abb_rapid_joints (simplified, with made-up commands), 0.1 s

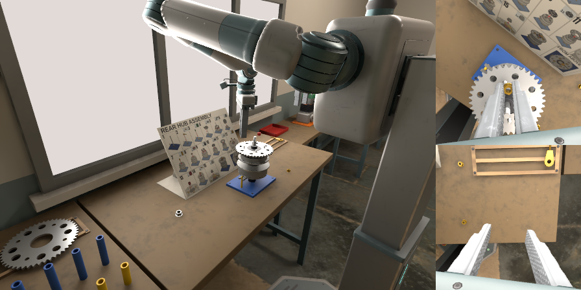R joints 98 66 -95 134 -86 89 -112, 435 -318 297, 0 1 -100, 0 -100 -1, 56. L joints 109 23 -121 132 88 -62 161, 424 88 229, 1 0 -100, 83 -56 0, 13. Torso joints 868. Base. Camera -228 752 579, 71 -58 -40, -63 -78 1
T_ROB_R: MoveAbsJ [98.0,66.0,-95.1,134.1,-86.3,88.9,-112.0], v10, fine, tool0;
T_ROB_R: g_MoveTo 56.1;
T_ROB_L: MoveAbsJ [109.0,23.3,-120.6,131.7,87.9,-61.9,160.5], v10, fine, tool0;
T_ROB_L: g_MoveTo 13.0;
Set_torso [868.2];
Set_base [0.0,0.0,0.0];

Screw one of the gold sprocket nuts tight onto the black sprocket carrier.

T_ROB_R: MoveAbsJ [98.1,66.0,-95.0,134.1,-86.2,88.9,-111.9], v10, fine, tool0;
T_ROB_L: MoveAbsJ [108.4,22.7,-120.7,132.5,86.8,-61.5,165.3], v80, fine, tool0;
T_ROB_L: g_MoveTo 0.0;
Set_base [0.0,0.1,0.0];
